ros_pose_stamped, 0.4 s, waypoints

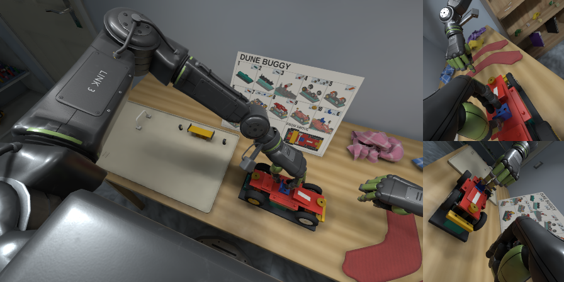R 405 -308 107, 23 21 -95, 19 95 26, 0, tips 21 44 80, 17 48 125, 6 43 75, -10 40 66, -22 39 60. L 362 -87 124, -3 -13 -99, 5 99 -13, 13, tips 15 -33 124, 23 -61 125, 6 -61 125, -10 -40 60, -22 -39 55. Base. Head 22 55. Camera 90 25 625, 53 22 -82, 38 -93 0
right_pose: {position: {x: 0.4050, y: -0.3082, z: 0.1074}, orientation: {x: 0.108, y: 0.982, z: 0.119, w: 0.103}}
right_gripper: {position: 0.0000}
right_thumb: {thumb_x: 0.0208, thumb_y: 0.0443, thumb_z: 0.0804}
right_index: {index_x: 0.0174, index_y: 0.0479, index_z: 0.1246}
right_middle: {middle_x: 0.0057, middle_y: 0.0431, middle_z: 0.0746}
right_ring: {ring_x: -0.0098, ring_y: 0.0403, ring_z: 0.0662}
right_little: {little_x: -0.0224, little_y: 0.0390, little_z: 0.0596}
left_pose: {position: {x: 0.3622, y: -0.0870, z: 0.1242}, orientation: {x: -0.024, y: -0.997, z: 0.066, w: 0.014}}
left_gripper: {position: 0.0131}
left_thumb: {thumb_x: 0.0150, thumb_y: -0.0329, thumb_z: 0.1241}
left_index: {index_x: 0.0234, index_y: -0.0610, index_z: 0.1254}
left_middle: {middle_x: 0.0061, middle_y: -0.0609, middle_z: 0.1248}
left_ring: {ring_x: -0.0099, ring_y: -0.0401, ring_z: 0.0603}
left_little: {little_x: -0.0216, little_y: -0.0394, little_z: 0.0545}
base: {forward: 0.0000, left: 0.0000, turn_left: 0.000}
head: {pan: 0.388, tilt: 0.955}

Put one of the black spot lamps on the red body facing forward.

right_pose: {position: {x: 0.4049, y: -0.3081, z: 0.1074}, orientation: {x: 0.108, y: 0.982, z: 0.118, w: 0.104}}
right_thumb: {thumb_x: 0.0209, thumb_y: 0.0437, thumb_z: 0.0797}
right_index: {index_x: 0.0174, index_y: 0.0480, index_z: 0.1246}
right_middle: {middle_x: 0.0059, middle_y: 0.0436, middle_z: 0.0749}
right_ring: {ring_x: -0.0098, ring_y: 0.0403, ring_z: 0.0661}
right_little: {little_x: -0.0224, little_y: 0.0390, little_z: 0.0595}
left_pose: {position: {x: 0.3628, y: -0.0873, z: 0.1416}, orientation: {x: -0.024, y: -0.997, z: 0.067, w: 0.014}}
left_gripper: {position: 0.0135}
left_thumb: {thumb_x: 0.0151, thumb_y: -0.0332, thumb_z: 0.1242}
left_index: {index_x: 0.0235, index_y: -0.0606, index_z: 0.1255}
left_middle: {middle_x: 0.0061, middle_y: -0.0606, middle_z: 0.1248}
left_ring: {ring_x: -0.0099, ring_y: -0.0400, ring_z: 0.0635}
left_little: {little_x: -0.0212, little_y: -0.0395, little_z: 0.0575}
base: {forward: -0.0001, left: -0.0001, turn_left: 0.000}
